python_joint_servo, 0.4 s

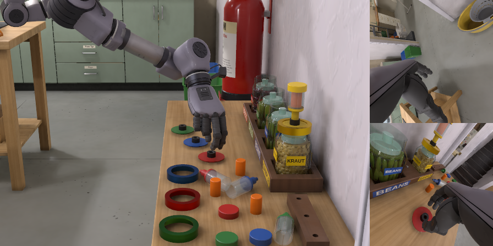R joints -24 47 82 9 -68 110, 243 -683 48, 0 0 -100, -14 -99 0, 38, tips 15 21 125, 23 73 125, 5 73 125, -11 40 66, -27 38 59. L joints -16 15 124 -20 -101 -1, 274 436 180, -48 48 -73, -87 -29 39, 96, tips 15 12 123, 26 -105 124, 5 -106 125, -16 -106 122, -40 -102 103. Torso joints 738. Base. Camera -376 -1706 507, 44 84 -33, 88 -47 0
right.servo_j([-0.417, 0.822, 1.435, 0.166, -1.189, 1.913])
right.gripper.move(0.038)
right.move_thumb(0.015, 0.021, 0.125)
right.move_index(0.023, 0.073, 0.125)
right.move_middle(0.005, 0.073, 0.125)
right.move_ring(-0.011, 0.040, 0.066)
right.move_little(-0.027, 0.038, 0.059)
left.servo_j([-0.277, 0.265, 2.172, -0.352, -1.768, -0.019])
left.gripper.move(0.096)
left.move_thumb(0.015, 0.012, 0.123)
left.move_index(0.026, -0.105, 0.124)
left.move_middle(0.005, -0.106, 0.125)
left.move_ring(-0.016, -0.106, 0.122)
left.move_little(-0.040, -0.102, 0.103)
torso.move(0.738)
base.move(0.000, 0.000, 0.000)

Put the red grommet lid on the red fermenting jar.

right.servo_j([-0.344, 0.742, 1.325, 0.097, -1.136, 1.867])
right.gripper.move(0.016)
right.move_thumb(0.015, 0.030, 0.125)
right.move_index(0.022, 0.062, 0.125)
right.move_middle(0.005, 0.061, 0.125)
right.move_little(-0.027, 0.037, 0.060)
